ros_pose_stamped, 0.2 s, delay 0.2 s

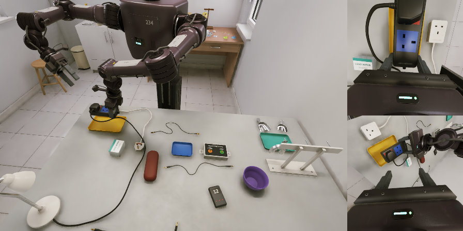R 404 -265 311, -1 63 -77, 0 77 63, 75. L 352 -119 118, 6 -21 -97, -95 -30 0, 60. Base. Camera 820 463 745, -65 -30 -70, -43 90 1
right_pose: {position: {x: 0.4043, y: -0.2650, z: 0.3108}, orientation: {x: -0.001, y: -0.942, z: -0.336, w: 0.003}}
right_gripper: {position: 0.0754}
left_pose: {position: {x: 0.3519, y: -0.1189, z: 0.1183}, orientation: {x: 0.801, y: -0.588, z: 0.090, w: 0.067}}
left_gripper: {position: 0.0596}
base: {forward: 0.0000, left: 0.0000, turn_left: 0.000}

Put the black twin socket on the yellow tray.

right_pose: {position: {x: 0.4047, y: -0.2637, z: 0.3112}, orientation: {x: -0.001, y: -0.942, z: -0.335, w: 0.003}}
left_pose: {position: {x: 0.3522, y: -0.1322, z: 0.0810}, orientation: {x: 0.806, y: -0.582, z: 0.089, w: 0.065}}
left_gripper: {position: 0.0498}
base: {forward: -0.0001, left: -0.0001, turn_left: 0.000}
